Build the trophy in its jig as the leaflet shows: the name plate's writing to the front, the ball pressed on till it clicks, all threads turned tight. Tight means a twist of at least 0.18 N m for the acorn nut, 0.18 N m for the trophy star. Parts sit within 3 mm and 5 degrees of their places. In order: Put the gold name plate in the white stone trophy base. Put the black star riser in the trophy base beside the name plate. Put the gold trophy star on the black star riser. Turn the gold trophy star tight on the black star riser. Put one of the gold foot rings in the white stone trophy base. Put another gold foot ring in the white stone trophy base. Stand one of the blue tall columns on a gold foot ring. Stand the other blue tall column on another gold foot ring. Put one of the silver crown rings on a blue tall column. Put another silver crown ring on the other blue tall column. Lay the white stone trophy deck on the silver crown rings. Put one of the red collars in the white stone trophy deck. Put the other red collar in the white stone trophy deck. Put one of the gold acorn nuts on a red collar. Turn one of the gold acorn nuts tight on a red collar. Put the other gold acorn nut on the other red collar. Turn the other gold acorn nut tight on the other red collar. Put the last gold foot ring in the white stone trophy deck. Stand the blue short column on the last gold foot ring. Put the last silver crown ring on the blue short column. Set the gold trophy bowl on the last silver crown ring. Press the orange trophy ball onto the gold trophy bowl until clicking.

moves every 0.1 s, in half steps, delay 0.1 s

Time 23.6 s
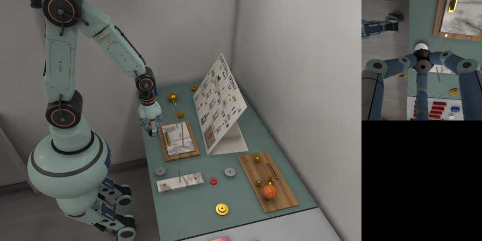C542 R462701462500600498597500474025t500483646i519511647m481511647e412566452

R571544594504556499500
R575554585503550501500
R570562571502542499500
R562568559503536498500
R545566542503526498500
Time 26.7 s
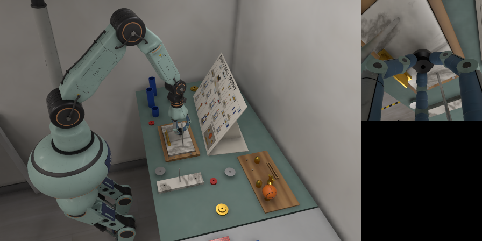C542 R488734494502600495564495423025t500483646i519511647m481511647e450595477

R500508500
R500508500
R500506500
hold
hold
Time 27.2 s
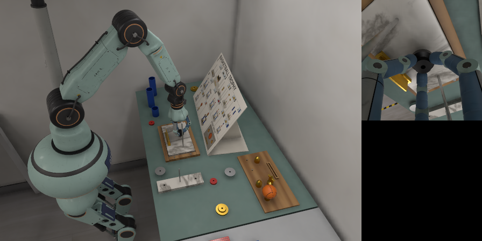C542 R488736494502600495564495423025t500483646i519511647m481511647e452596478

hold
R500514500
R500526500
R500528500
R500520500
hold
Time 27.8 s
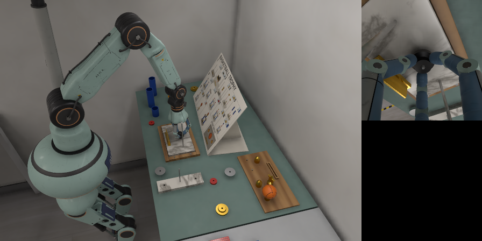C542 R488740494502600495564495423025t500483646i519511647m481511647e454599479

hold
hold
R500502500
R500504500
R500500500
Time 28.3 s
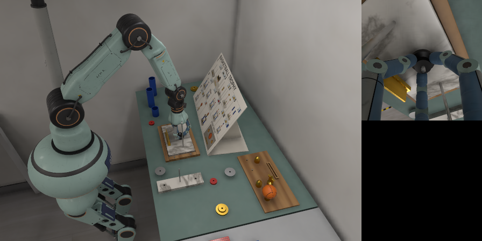C542 R488741494502600495564495423025t500483646i519511647m481511647e454600479

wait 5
Rt500511495i483491491m517490491
Rt500507496i486493493m513492493
Rt500499499i495498497m505497497
Rt500493501i501501500m498501500
Rt500492501i502502500m497502500
Rt500492501i503503500m497502500
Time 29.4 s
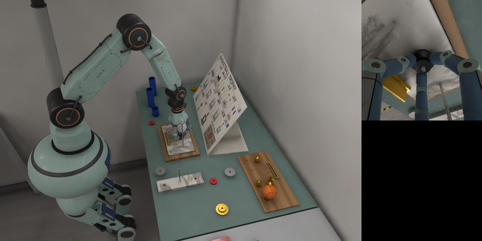C542 R488741494502600495564495423026t500481645i519510646m481511647e454600479

Rt500497500i502502500
hold
Rt500501500
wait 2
R499478503t500492500i507504500m493504500
R499452503
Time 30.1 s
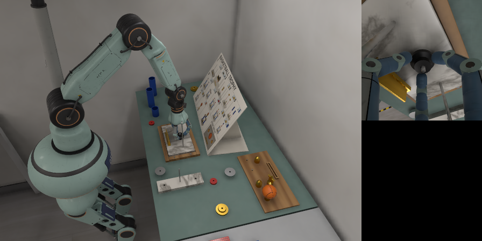C542 R488741494502600495564495423035t500475646i522513646m478513647e454600479

R497428502
R498412504
R499410506
R497420502
R496430491
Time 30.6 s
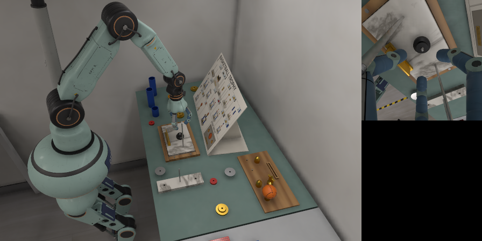C542 R487722495503600496564495423050t500467646i528517646m471517647e444587474

R499434481
R505436475501500502500
R511442478504500502500
R524460493
R536482510501500502500
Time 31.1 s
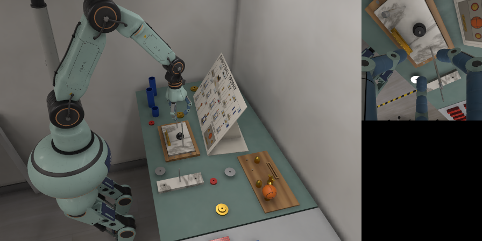C542 R488704490502600497564497423051t500467646i529517646m471517647e434577466

R536494521501500502500
R528496527501500502500
R512478525503500501500
R502462521503500501500
R504466517
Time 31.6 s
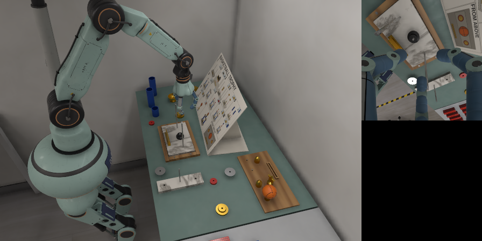C542 R495699495500600499564499423051t500467646i529517646m471517647e436579468

R510480515
R508492509
hold
hold
B501500500
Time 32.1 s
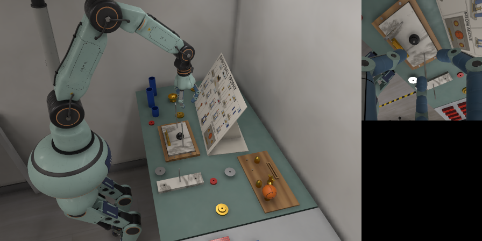C542 R497694499500600499564499423051t500467646i529517646m471517647e435579468

B509496500
B523491500
B535486500
B540484500
B536485500
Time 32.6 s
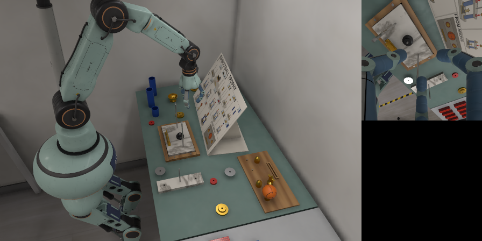C542 R505694497501600500564499423051t500467646i529517646m471517647e444579466

B525490500
hold
hold
hold
hold
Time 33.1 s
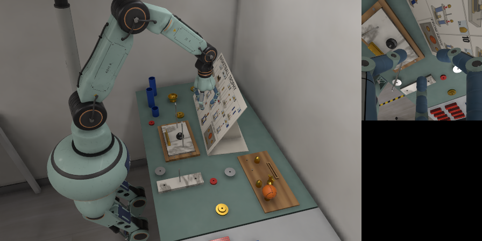C542 R518694495500600500564499423051t500467646i529517646m471517647e456579465

hold
hold
hold
R505492482500498500500
R515488461500494500500
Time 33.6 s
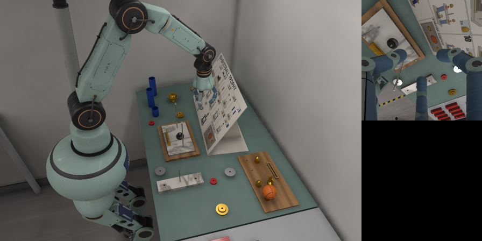C542 R517694495500600500564499423051t500467646i529517646m471517647e455579465

R525496434500486500500
R535510413500478500500
R548522400500470500500
R557530396498464501500
R567538396498458501500
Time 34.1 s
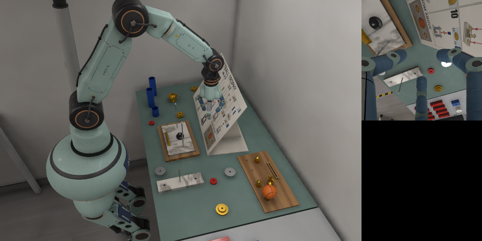C542 R525695476500600500576500435051t500467646i529517646m471517647e459579458

R573540404499454498500
R581544413499450498500
R587546421499450498500
R595550430499452498500
R600550441499456498500
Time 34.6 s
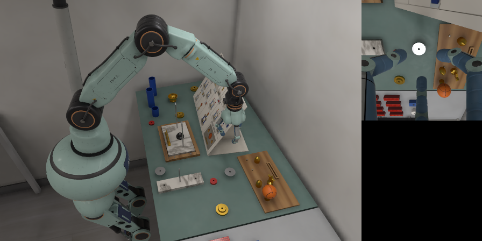C542 R546706450500600500597501474051t500467646i529517646m471517647e476593448

R600552451499460498500
R596554459499466498500
R583550470499474498500
R566544479499482498500
R547538487501488497500
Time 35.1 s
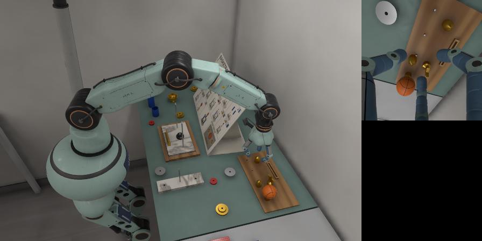C542 R571720437499600500600501509051t500467646i529517646m471517647e494621441

R528530495501494497500
R513516498
hold
R500502500499500498500
hold
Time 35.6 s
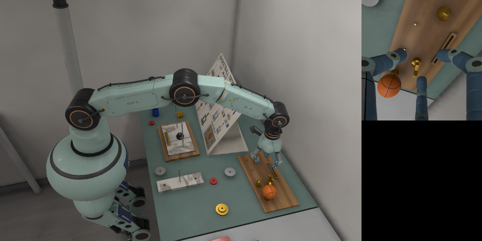C542 R579726434499600500599501514051t500467646i529517646m471517647e498634440

R501500502
hold
R500496500
R500476500
R500458500
R500466500
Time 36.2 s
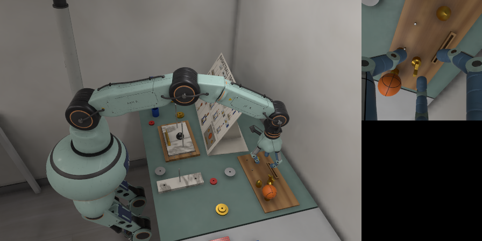C542 R579724435500600500599500514051t500467646i529517646m471517647e497632440

hold
hold
hold
B502498500
B510491500
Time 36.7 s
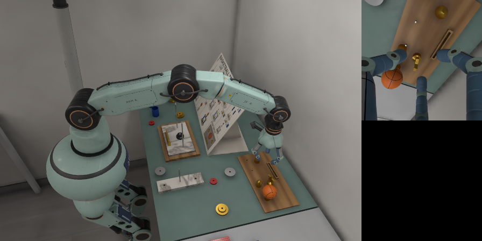C542 R579720434500600500599500514051t500467646i529517646m471517647e497630440

B518484501
B522481501
B518485500
hold
hold
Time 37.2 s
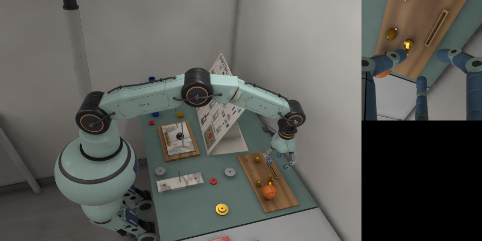C542 R590721429499600500599501515051t500467646i529517646m471517647e507630435

hold
hold
hold
hold
hold
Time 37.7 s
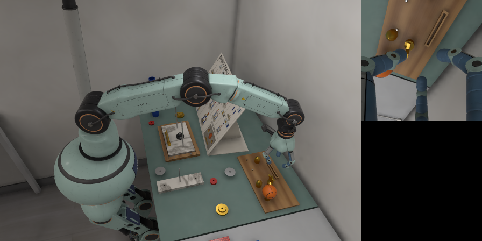C542 R589720429500600500599500515051t500467646i529517646m471517647e507630435

R493508490500484500500
R488516479500466500500
R486520476500454500500
R486520476500450500500
R487518477500458500500
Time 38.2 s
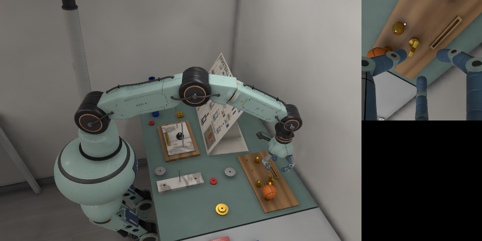C542 R586724425500600500591500540051t500467646i529517646m471517647e506628433

R489516481500468500500
R492510488500482500500
hold
hold
hold
R501520502
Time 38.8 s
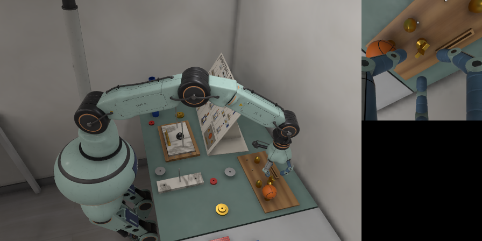C542 R584726422500600500581500558051t500467646i529517646m471517647e506627431

R503542501
R502556499498502501500
R502558499
R500558500
R500554500
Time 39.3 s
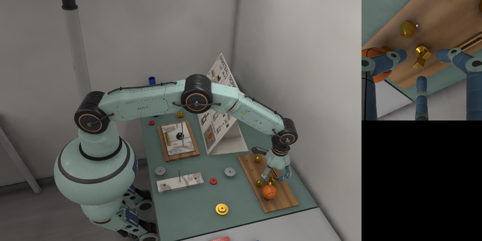C542 R584737422499600499582501557051t500467646i529517646m471517647e508635431

R500542500
R500528500
R500512500
hold
hold
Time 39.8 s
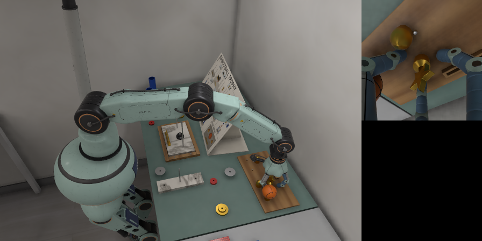C542 R584747422499600499582501557051t500467646i529517646m471517647e509642431

Rt500504500i496497500m504497500
hold
Rt500504500m504498500
Rt500504500i496498500m505498500
Rt500504500i496498500m505498500
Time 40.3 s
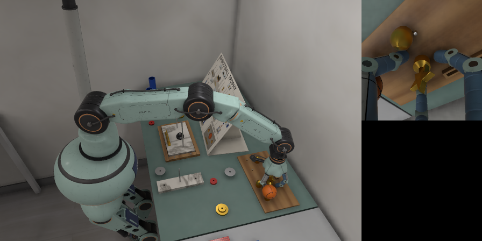C542 R584747422499600499582501557042t500471646i525514646m475514647e509642431

Rt500504500i496498500m504497500
Rt500504500i496498500m504497500
Rt500504500i496498500m504497500
Rt500504500i496498500m505498500
Rt500504500i496498500m505498500
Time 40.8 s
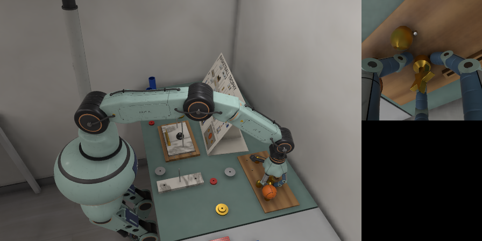C542 R584747422499600499582501557029t500477646i519511646m481511647e509642431

Rt500504500i496498500m505498500
Rt500504500i496497500m505497500
Rt500499500i499499499m502499499
Rt500504498i493496496m508495496
Rt500510496i487493493m514492492
Rt500513494i483491491m517490490
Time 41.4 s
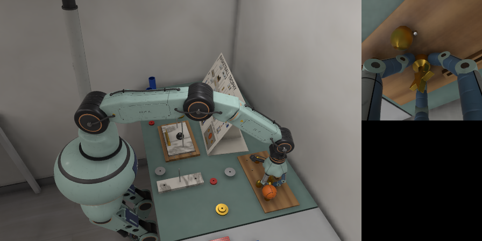C542 R584747422499600499582501557022t500480646i517509646m485508647e509642431

hold
Rm516491491
Ri485491492
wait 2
R500486500
R500468500
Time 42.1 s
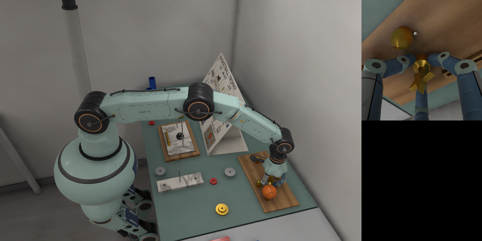C542 R584747422499600499582501557020t500481646i516509646m485508647e509642431

R500444500
R500422500
R501400502
R501384502500498500500
R503376505
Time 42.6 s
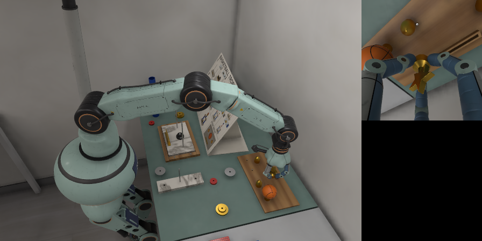C542 R584730422500600499582500557020t500481646i516509646m485508647e506630431

R505378511501496502500
R505380521501494502500
R501380530498492501500
R496382544498492501500
R489388556501490502500
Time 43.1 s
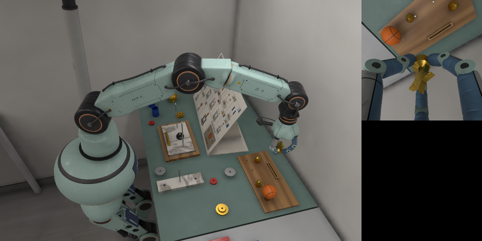C542 R585696426500600499579500561020t500481646i516509646m485508647e501614434

R480400567501488502500
R473406577500488500500
R464420585500488500500
R458430591501488502500
R447442597501488502500
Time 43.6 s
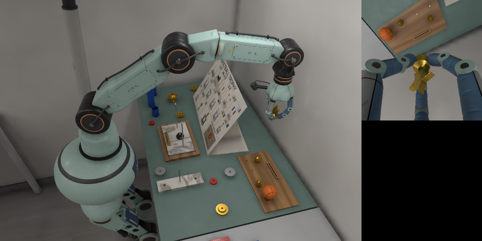C542 R579669446500600499572500569020t500482646i516509646m485508647e492601443

R437452599501486502500
R427466596501486502500
R421480590501486502500
R412492584501484502500m517492490
R404502575501484502500
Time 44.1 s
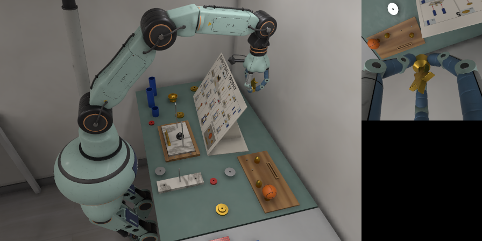C542 R561657472500600499562500578020t500482646i516509646m485508647e477586453

R397514565500486500500
R395526555500486500500
R392538544501484502500
R391548536502486503500
R397556527499486503500m515491491
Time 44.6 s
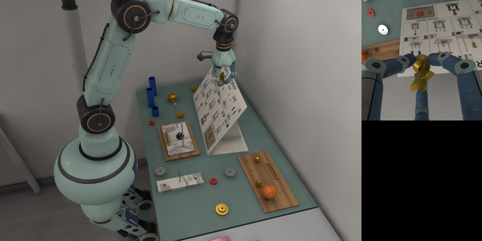C542 R533663490501600499550500587020t500482646i516509646m486509646e458573455

R400566520499486503500
R405578514501488502500
R414586508501488502500
R423596504501488502500
R435602501501488502500
